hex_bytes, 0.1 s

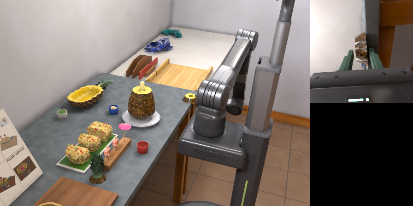R 278 944 1844, -93 0 36, 0 100 0, 37. Base. Camera 1807, 2 47 88, 100 -4 0

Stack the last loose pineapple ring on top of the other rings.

800800800800800800FED800800800
